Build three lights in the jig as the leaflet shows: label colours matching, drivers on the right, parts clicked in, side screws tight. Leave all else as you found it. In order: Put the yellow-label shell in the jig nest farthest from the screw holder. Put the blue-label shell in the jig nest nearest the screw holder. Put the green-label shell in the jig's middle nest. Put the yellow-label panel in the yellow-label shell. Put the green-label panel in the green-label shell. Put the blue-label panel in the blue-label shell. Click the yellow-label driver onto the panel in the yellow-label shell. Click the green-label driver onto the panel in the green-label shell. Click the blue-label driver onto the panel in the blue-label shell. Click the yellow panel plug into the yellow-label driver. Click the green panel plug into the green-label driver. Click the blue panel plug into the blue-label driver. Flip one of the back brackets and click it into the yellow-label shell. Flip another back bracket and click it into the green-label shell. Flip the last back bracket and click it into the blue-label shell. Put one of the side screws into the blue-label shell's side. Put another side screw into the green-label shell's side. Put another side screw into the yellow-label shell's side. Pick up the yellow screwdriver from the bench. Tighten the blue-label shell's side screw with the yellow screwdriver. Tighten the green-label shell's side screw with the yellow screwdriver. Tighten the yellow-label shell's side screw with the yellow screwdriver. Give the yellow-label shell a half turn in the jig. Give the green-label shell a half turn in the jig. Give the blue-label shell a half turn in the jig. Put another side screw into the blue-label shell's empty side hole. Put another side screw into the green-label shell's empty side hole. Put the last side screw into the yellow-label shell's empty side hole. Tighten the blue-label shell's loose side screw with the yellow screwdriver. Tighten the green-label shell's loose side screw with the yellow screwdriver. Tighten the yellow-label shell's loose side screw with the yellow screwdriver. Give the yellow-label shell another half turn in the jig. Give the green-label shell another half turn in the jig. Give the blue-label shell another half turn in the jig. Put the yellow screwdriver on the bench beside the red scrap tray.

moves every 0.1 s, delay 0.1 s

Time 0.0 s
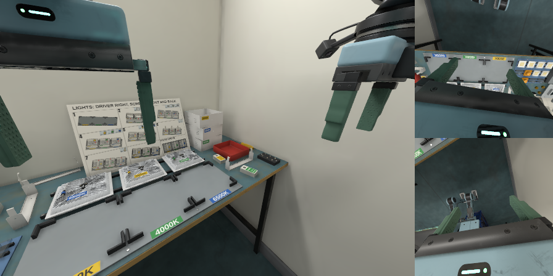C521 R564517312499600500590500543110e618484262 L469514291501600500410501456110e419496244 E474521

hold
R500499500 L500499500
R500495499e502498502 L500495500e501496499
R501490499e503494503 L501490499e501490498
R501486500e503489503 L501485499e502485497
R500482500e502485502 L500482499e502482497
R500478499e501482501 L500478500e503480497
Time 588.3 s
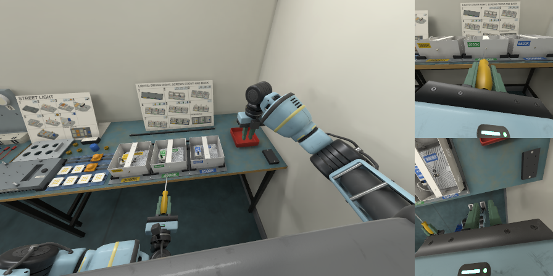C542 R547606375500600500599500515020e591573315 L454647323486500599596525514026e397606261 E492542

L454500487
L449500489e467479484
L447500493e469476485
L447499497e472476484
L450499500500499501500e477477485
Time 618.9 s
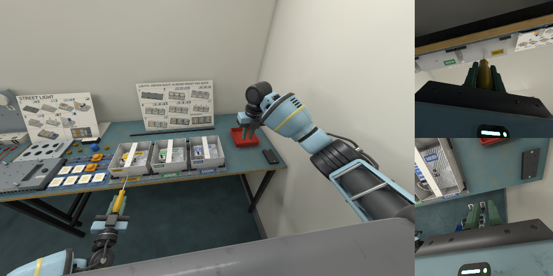C542 R547606375500600500599500515020e591573315 L407647324486500599416447488026e372590240 E492542

L499499504491500560500e500496507
L499499504491500560500e500496507
L499500505492499561500e501498508
L499500505492500560500e501498508
L499500505492500560500e501497508
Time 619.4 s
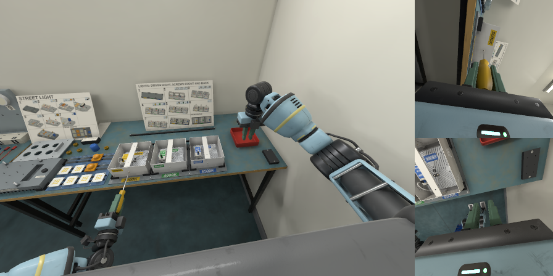C542 R547606375500600500599500515020e591573315 L406647324486500599522403503026e372588244 E492542

L499500505492500560500e501497508
L499500505492499560500e501497509
L499500505492499561500e501497509
L499500505491500561500e501496508
L499500505491500560500e501495508
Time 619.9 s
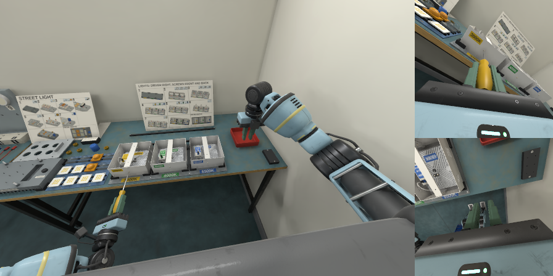C542 R547606375500600500599500515020e591573315 L406647324486500599597478514026e372587247 E492542

L499500505492500560500e501496509
L499500505492500560500e501496509
L499500505492500560500e501496510
L499499505491499560500e501495510
L499499505491499560500e501495510
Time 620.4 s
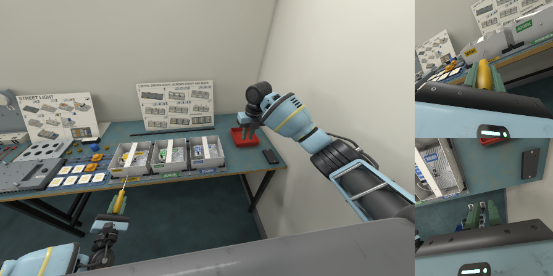C542 R547606375500600500599500515020e591573315 L406647324486499599570571510026e373586251 E492542

L499500505491500560500e502494510
L498500504492500560500e502494510
L499500504492500560500e502495511
L499500504492499556500e502495511
L500499500495499536500
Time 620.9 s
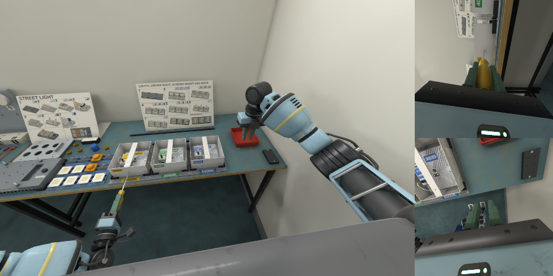C542 R547606375500600500599500515020e591573315 L406647324486499599468595496026e374583255 E492542

L500499496498500510500
L502501490502500479500
L504501487506500456500e495508480
L502500491507500447500e496508480
L501499497507500445500e497504487
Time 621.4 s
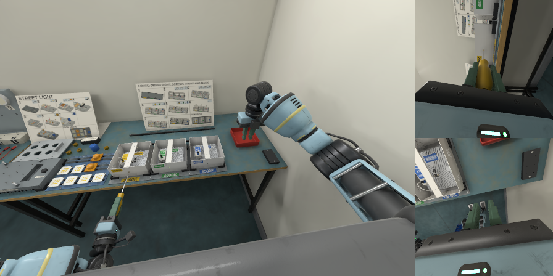C542 R547606375500600500599500515020e591573315 L407647320486500599490600499026e373584252 E492542

L500499500508500444500
L500501500508500444500
L500500500508500445500e499503494
L500500500507500445500
L500500500507500444500
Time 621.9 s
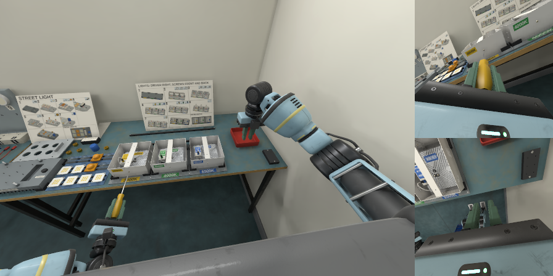C542 R547606375500600500599500515020e591573315 L407647320486500599581558512026e372586247 E492542

L500499500508500444500e500502495
L501500499508500444500
L501500500508500444500
L500501500507500444500e500502495
L500499500507500445500
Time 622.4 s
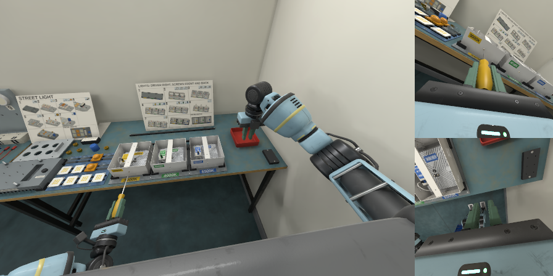C542 R547606375500600500599500515020e591573315 L407647320485500599589457513026e372588243 E492542

L500499500508500445500
L500500500508500444500e500502496
L500500500507500444500
L500499500507500444500
L500500499507500444500e499502495
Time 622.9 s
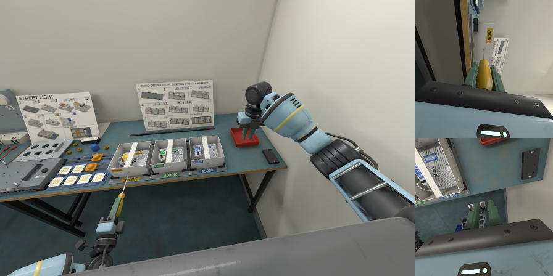C542 R547606375500600500599500515020e591573315 L407647320486501599507400502026e371589241 E492542

L500500500508500445500
L500500500508500445500
L499499500508500444500e500501496
L499500500507500444500
L500500500507500444500
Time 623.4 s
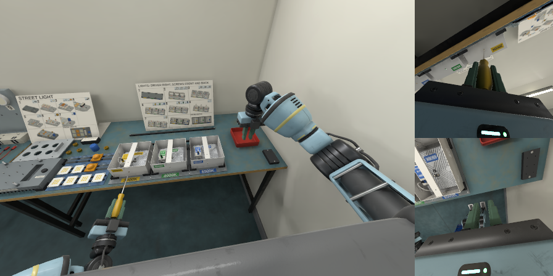C542 R548606375500600500599500515020e591573315 L407647320486500599418444488026e371590238 E492542

L500500500508500444500e500501496
L500500500508500446500
L500499500507501453500
L500500499505501462500
L500500500503500474500
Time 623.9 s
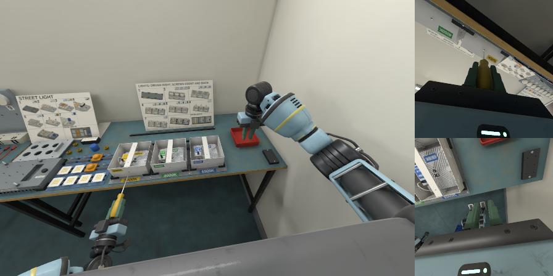C542 R547606375500600500599500515020e591573315 L407647320486500599410542488026e372591235 E492542

L500500500502500484500e500500502
L500500500501500493500
hold
hold
hold
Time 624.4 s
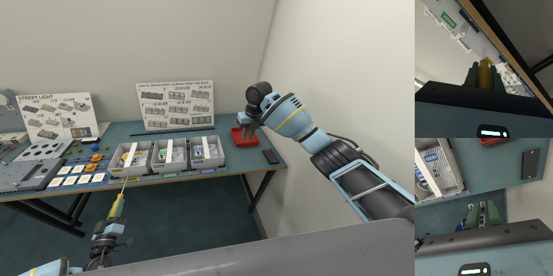C542 R547606375500600500599500515020e591573315 L407647320486500599417554488026e371591235 E492542

hold
L499499505
L498499510500500499500
L498499510
L499500507500500500500
L499500506
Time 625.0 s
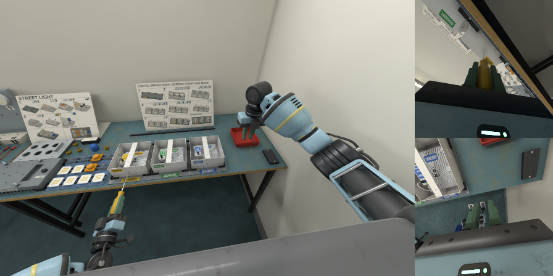C542 R547606375500600500599500515020e591573315 L407646323486500599417555488026e372591236 E492542

L499500506
hold
hold
hold
L500500504496500525500
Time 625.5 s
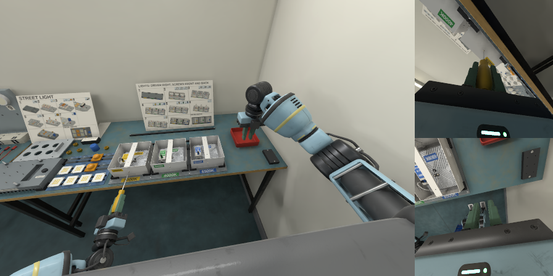C542 R547606375500600500599500515020e591573315 L406646324486500599417555489026e372592237 E492542

L500500504493500549500e500497507
L500500504492500559500e500496509
L499500505491500560500e500497507
L499500505491500560500e500497506
L499500505491500560500e500497507
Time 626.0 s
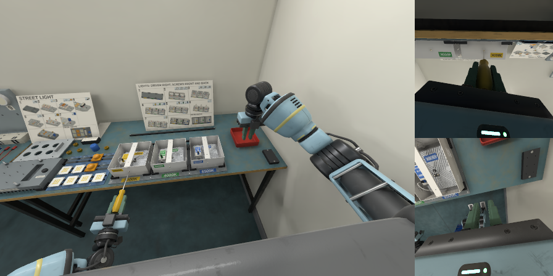C542 R547606375500600500599500515020e591573315 L406647325486500599411457487026e372590240 E492542

L499500505492500560500e500497508
L499501505492500560500e500498508
L499500505491499560500e500497508
L499500505491499560500e500497508
L499500505491499560500e501497507
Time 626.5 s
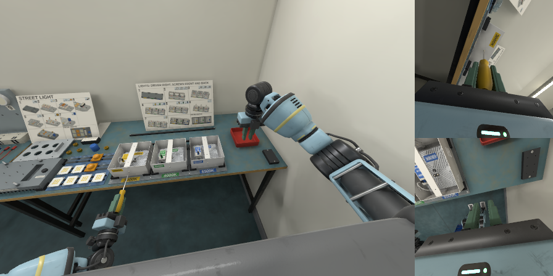C542 R547606375500600500599500515020e591573315 L407647324486500599488401498026e372589242 E492542

L499500505492500561500e501497508
L499500505491500560500e501496508
L499500505492500560500e501497508
L499500505492500560500e501497509
L499500505492500560500e500496509
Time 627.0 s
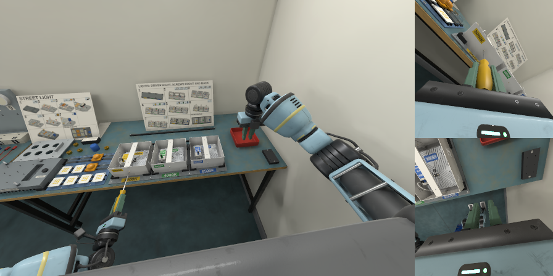C542 R547606375500600500599500515020e591573315 L406647325486500599583446512026e372588246 E492542

L499500505491500560500e500496509
L499500505491500560500e501496508
L499500505492500561500e501496509
L499500505491500561500e501495509
L499500505491500560500e501495510
